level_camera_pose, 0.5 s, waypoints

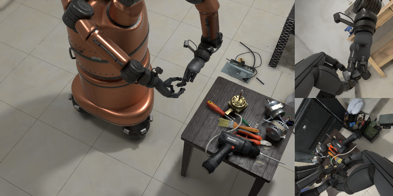R 107 1142 886, 84 21 50, 20 74 -64, 29, tips 12 19 105, 20 60 105, 5 60 105, -8 34 55. L 119 1137 891, -41 80 -44, 28 57 77, 9, tips 13 -24 104, 13 -55 105, 5 -37 53, -8 -35 47. Camera 1460, -2 81 58, 100 2 0
R527785471584521550520574436029t500500500i500500500m500500500r500500500 L530784473459580456528557577009t500500500i500500500m500500500r500500500

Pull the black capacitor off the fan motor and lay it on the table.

R516783468584521550520574436081t500470498i500529499m500530500 L532786477460579454520556580000t503481493i503519493m500499499r500499499
